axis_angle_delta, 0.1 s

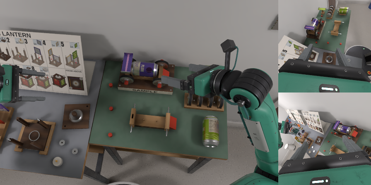R 474 -305 433, 57 62 -54, 47 -79 -40, 109. L 529 142 337, 15 -75 -64, -96 4 -27, 72. Camera 142 -183 1046, 42 0 -91, -9 -100 -4

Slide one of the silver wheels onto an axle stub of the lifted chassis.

right position: 0.7 -3.3 -4.1; rotation: 0.47 0.78 -0.42 19.1; gripper: 7.8
left position: -0.7 -4.2 -2.8; rotation: 0.99 0.13 0.00 6.6
